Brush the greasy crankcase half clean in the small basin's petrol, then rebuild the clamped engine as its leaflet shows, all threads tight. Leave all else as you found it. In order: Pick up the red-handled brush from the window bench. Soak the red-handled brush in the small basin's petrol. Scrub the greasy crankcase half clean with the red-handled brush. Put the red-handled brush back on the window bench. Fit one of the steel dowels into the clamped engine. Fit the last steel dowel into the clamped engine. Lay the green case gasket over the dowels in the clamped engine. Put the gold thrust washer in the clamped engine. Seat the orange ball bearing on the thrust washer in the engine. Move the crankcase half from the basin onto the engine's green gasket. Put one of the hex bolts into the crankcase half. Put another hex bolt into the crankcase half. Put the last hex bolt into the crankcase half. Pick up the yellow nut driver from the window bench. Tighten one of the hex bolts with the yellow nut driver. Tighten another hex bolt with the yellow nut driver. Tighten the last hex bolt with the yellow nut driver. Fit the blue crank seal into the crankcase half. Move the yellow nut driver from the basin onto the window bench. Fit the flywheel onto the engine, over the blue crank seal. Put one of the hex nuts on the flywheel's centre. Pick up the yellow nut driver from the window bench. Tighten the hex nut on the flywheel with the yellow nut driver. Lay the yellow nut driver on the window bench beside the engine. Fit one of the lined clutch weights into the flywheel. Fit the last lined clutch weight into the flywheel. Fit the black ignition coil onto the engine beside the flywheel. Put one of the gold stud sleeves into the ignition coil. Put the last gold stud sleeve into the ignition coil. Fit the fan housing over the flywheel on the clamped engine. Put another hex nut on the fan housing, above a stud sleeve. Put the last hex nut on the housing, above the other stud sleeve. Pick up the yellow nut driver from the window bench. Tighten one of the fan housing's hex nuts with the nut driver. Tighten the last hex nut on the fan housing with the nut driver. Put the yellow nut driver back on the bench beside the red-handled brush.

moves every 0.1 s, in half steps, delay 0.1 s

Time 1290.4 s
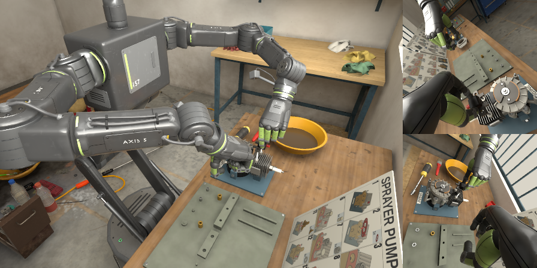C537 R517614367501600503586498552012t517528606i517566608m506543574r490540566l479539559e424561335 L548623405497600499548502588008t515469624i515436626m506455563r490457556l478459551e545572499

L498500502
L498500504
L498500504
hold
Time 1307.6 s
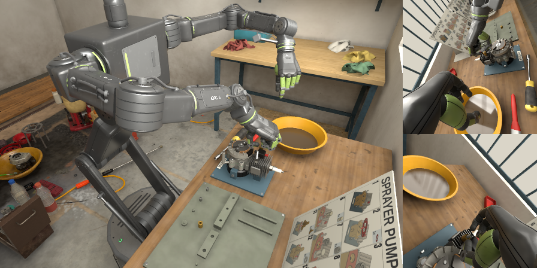C537 R549632413503600505600497492010t517529606i518565608m507543574r490541566l479539559e469562359 L572611464501600500499500600019t515477624i515429626m506457574r490460566l479461560e533566551

R496482498
hold
hold
hold
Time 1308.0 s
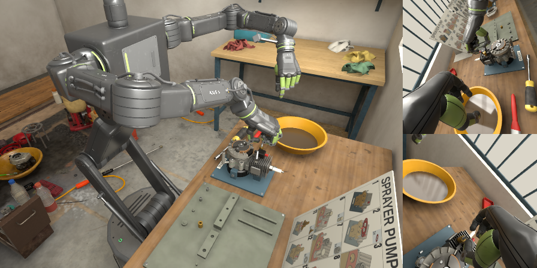C537 R549628412503600505600497492010t517529606i518565608m507543574r490541566l478539560e469560359 L572611464501600500499500600019t515477624i515429626m506457574r490460566l479461560e533566551

R484484484500494500500t500498500i500502500
R465472466500488500500
R447488446500482500500e441486452
R435516433500478502500e427500444
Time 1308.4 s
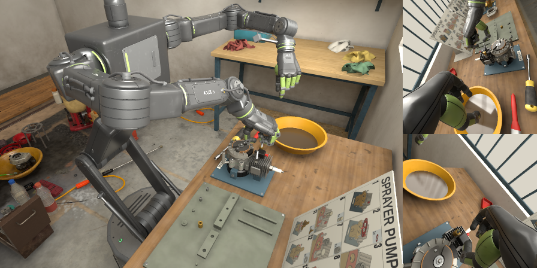C537 R544625407503600505600497499012t518527606i518567608m507543574r490541566l478539560e464558355 L572611464501600500499500600019t515477624i515429626m506457574r490460566l479461560e533566551

R429528426498478502500e425510448
R429530426498478502500e421514452
R431532429500476502500e422510460
R431532431500476502500
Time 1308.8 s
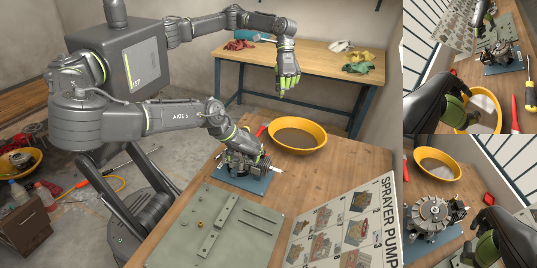C537 R529631391502600504599497516013t518527606i518567608m507543574r490541566l478539560e447560343 L572611463501600500499500600019t515477624i515429626m506457574r490460566l479461560e533567551

R429530428498478502500
R429530428498478502500
R429530428500476502500
R431532429500476502500
